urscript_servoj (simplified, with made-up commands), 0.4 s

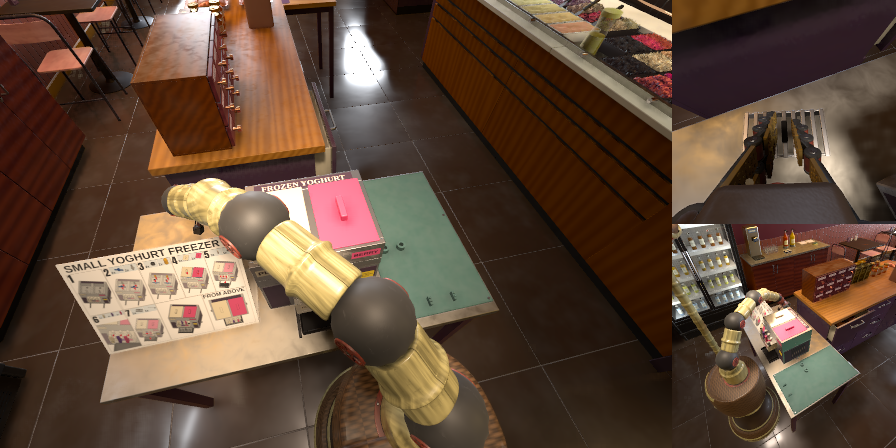R joints -40 45 30 51 -46 44 90, 765 427 77, 56 -19 -81, -32 -95 0, 21. Torso joints 128. Base. Camera 50 182 883, 57 -12 -81, -21 -98 1
servoj([-0.6895, 0.7815, 0.5156, 0.8900, -0.8096, 0.7594, 1.5649])
rq_move(214)
set_torso([0.128])
set_base([0.000, 0.000, 0.0000])

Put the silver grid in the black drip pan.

servoj([-0.6924, 0.8004, 0.5311, 0.8826, -0.8294, 0.7386, 1.5870])
set_base([0.000, 0.000, -0.0001])
